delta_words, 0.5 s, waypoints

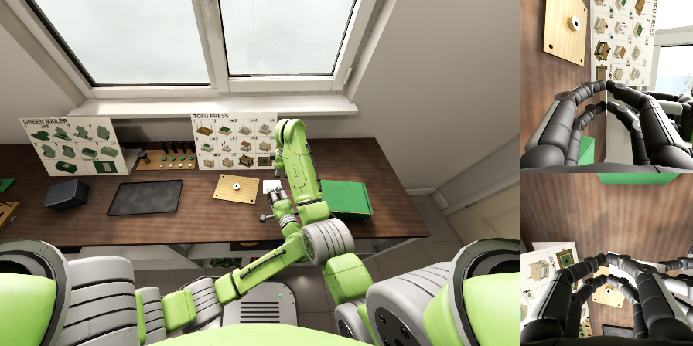R 88 611 450, -1 99 17, -1 17 -99, 0, tips 18 -7 146, 18 6 146, -18 7 146, -18 -6 146. L 54 639 364, -25 33 91, 0 -94 34, 0, tips 19 5 146, 18 -8 146, -18 -5 146, -18 6 146. Base. Head 0 54. Camera 800, 0 81 59, 100 0 0

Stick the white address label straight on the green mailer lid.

R near 1 tipaway 0t500503499i500496499m500496498r500504498 L near 1 tipaway 0t500495498i500507497m500512494r500490495 B498372478 E496499
